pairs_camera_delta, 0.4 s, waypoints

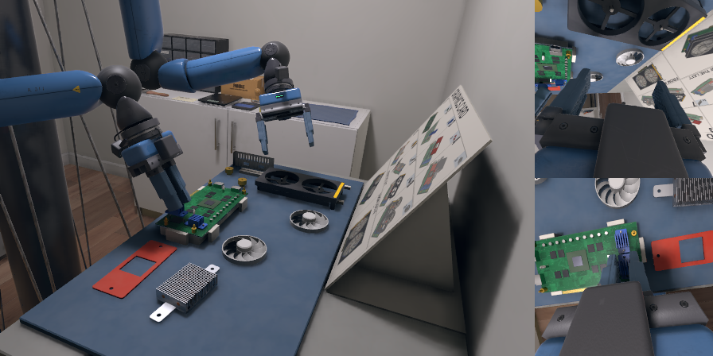R -166 42 688, 41 89 19, -37 36 -86, 18. L 46 -76 839, 13 96 -25, 98 -17 -12, 94. Base. Camera 1253, 6 -91 -41

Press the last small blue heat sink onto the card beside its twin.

R: position x=+0 y=+10 z=+4 grip=-18 | L: position x=+0 y=+0 z=+0 | base forward=+0 left=+0 turn_left=+0.0
